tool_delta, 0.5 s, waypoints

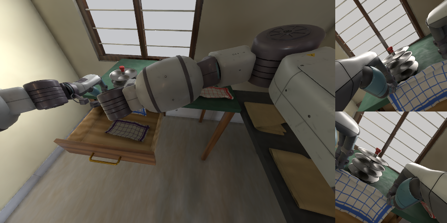R -153 369 461, 4 89 46, 12 -46 88, 0, tips 19 48 154, 27 62 155, 6 61 153. L -334 365 492, 9 89 45, -13 46 -88, 0, tips 21 -49 153, 32 -59 154, 7 -61 154. Base. Head 7 46. Camera 1236, 0 72 70, 100 0 0

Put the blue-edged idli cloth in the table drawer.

R499499538490500500500t504524491i501484494m500495497 L499502538510500501500t503477491i497512494m500507497 B500500500
